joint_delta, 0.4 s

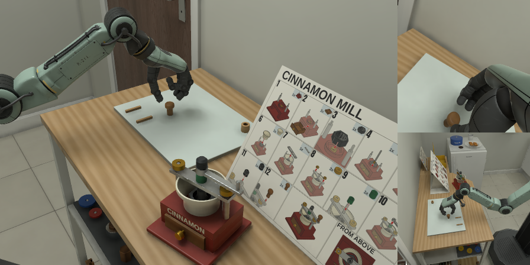R joints 22 28 94 3 -85 -4, 701 -216 79, 0 0 -100, 96 -29 0, 36, tips 20 28 148, 31 84 150, 8 84 150, -13 49 79. Torso joints 588. Base. Camera 47 -1087 668, 55 63 -55, 75 -66 0

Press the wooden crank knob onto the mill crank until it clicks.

R500483478500542499500t499500500i500500500m500500500r500500500 B500500500
